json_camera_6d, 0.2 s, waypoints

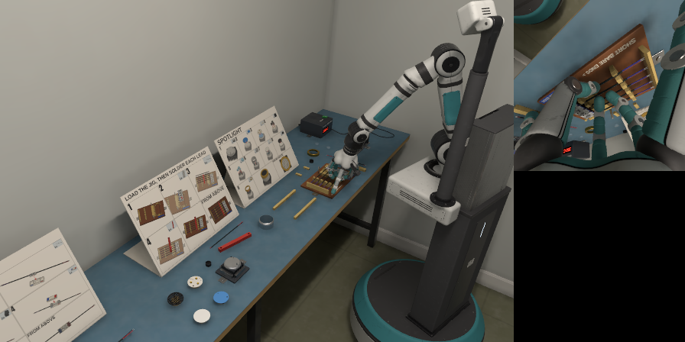R 348 26 1938, -21 72 66, -78 -54 33, 16, tips 0 -12 145, 116 -38 125, 10 16 147, -10 13 147, -109 -35 131. Base. Camera 1105, 1 -84 -53
{"arm": {"position": [0.348, 0.026, 1.938], "rotation": [-0.593, 0.444, -0.672, -0.777, -0.535, 0.331], "gripper": 0.016, "thumb": [0.000, -0.012, 0.145], "index": [0.116, -0.038, 0.125], "middle": [0.010, 0.016, 0.147], "ring": [-0.010, 0.013, 0.147], "little": [-0.109, -0.035, 0.131]}, "base": [0.000, 0.000, 0.000]}

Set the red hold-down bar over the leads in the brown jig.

{"arm": {"position": [0.353, 0.002, 1.918], "rotation": [-0.593, 0.444, -0.672, -0.777, -0.535, 0.333], "gripper": 0.017, "thumb": [0.000, -0.015, 0.146], "index": [0.116, -0.038, 0.125], "middle": [0.011, 0.015, 0.146], "ring": [-0.010, 0.014, 0.147], "little": [-0.111, -0.036, 0.130]}, "base": [0.000, 0.000, 0.000]}
